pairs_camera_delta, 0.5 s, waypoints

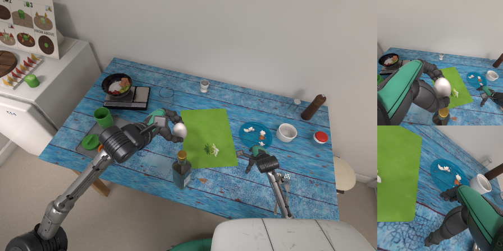R 287 163 979, -12 54 83, 35 -76 55, 96, tips 15 -12 123, 21 102 125, 4 101 126, -12 107 121, -28 104 102. L -29 15 620, 61 36 71, 12 84 -53, 38, tips 15 -18 124, 24 -71 125, 6 -71 125, -10 -43 56, -22 -41 51. Base. Camera 923, 3 -55 -84

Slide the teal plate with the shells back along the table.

R: position x=+13 y=-63 z=+43 rotation rx=+0.3 ry=+2.4 rz=+2.8 thumb thumb_x=+0 thumb_y=+1 thumb_z=+0 index index_x=+0 index_y=+3 index_z=-1 middle middle_x=+1 middle_y=+1 middle_z=-1 ring ring_x=+0 ring_y=+0 ring_z=+0 little little_x=-1 little_y=+1 little_z=+0 | L: position x=+0 y=+0 z=+0 grip=-15 thumb thumb_x=+1 thumb_y=-15 thumb_z=-2 index index_x=-1 index_y=+8 index_z=-2 middle middle_x=+0 middle_y=+5 middle_z=-1 ring ring_x=+0 ring_y=+0 ring_z=+0 little little_x=+0 little_y=+0 little_z=+0 | base forward=+0 left=+0 turn_left=+0.0
